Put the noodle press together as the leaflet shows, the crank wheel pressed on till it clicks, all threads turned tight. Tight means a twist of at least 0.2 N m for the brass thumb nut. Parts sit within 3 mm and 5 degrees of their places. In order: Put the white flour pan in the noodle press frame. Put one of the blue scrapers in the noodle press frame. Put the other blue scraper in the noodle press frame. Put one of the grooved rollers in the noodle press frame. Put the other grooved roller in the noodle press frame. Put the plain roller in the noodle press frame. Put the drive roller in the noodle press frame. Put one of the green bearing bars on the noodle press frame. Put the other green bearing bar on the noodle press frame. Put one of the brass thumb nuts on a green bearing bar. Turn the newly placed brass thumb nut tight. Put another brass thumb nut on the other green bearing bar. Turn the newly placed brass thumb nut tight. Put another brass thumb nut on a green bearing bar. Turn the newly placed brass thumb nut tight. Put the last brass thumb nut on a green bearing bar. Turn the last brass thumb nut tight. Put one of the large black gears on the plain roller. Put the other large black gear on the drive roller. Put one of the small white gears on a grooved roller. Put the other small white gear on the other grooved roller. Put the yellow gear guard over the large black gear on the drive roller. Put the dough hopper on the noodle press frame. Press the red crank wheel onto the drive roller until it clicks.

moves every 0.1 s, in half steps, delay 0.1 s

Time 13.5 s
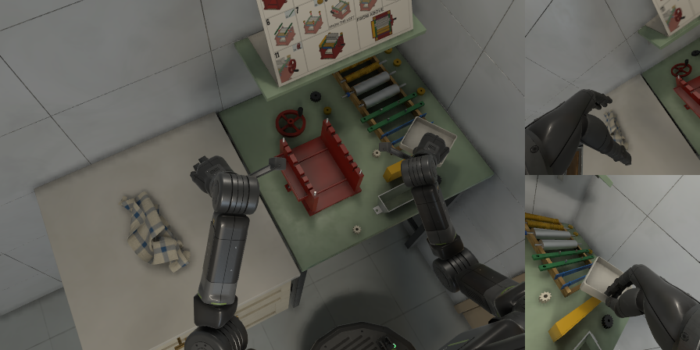C566 R599799398510597521552477582000t515541624i524551626m506553625r490543556l478542551e616808318 L471738348500600500554500416096t515512623i521394624m504394625r487393622l472396602e471736266

R360476472503438501500e477490507
R365482472501440502500e507482532
R370486474501442502500e529470555
R375496476501442502500e532462560
R375502476499442503500e509468542
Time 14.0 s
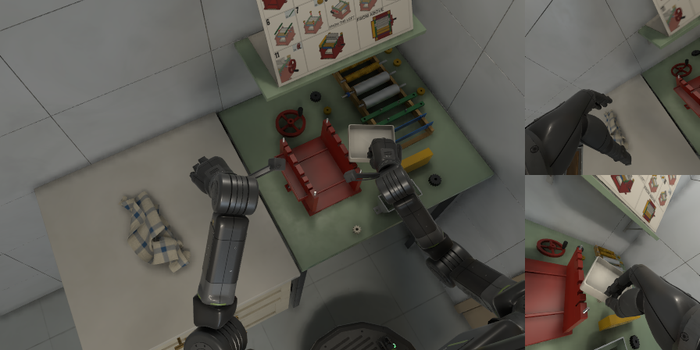C566 R564794392499597525504475597000t515541624i524551626m506553625r490543556l478542551e614804322 L471738348500600500554500416096t515512623i521394624m504394625r487393622l472396602e471737266

R389510479499444503500
R411514483499450503500
R446514490500466504500
R476508495500482504500t508543471i492473484
hold
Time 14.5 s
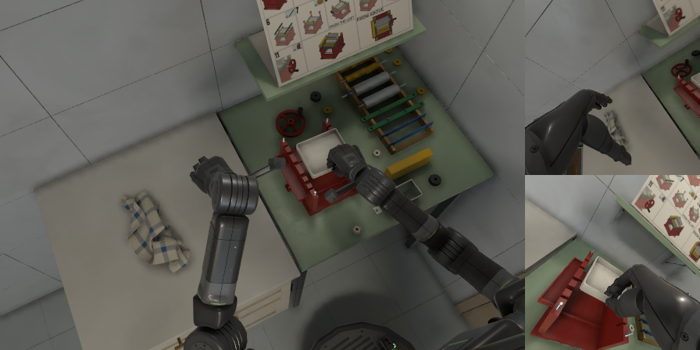C566 R538796387487597521462476589000t515541624i524551626m506553625r490543556l478542551e614800328 L471738348500600500554500416096t515512623i521394624m504394625r487393622l472396602e471736266

hold
hold
hold
hold
hold
hold
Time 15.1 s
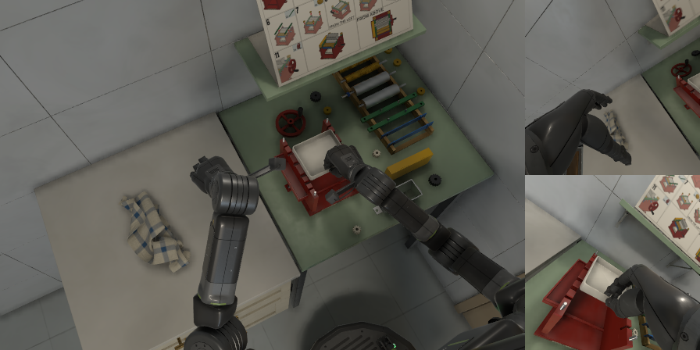C566 R538797387486597521461475589000t515541624i524551626m506553625r490543556l478542551e614800328 L471738348500600500554500416096t515512623i521394624m504394625r487393622l472396602e471736266

hold
hold
R504496498
hold
R502498499
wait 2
R501496497502502499500
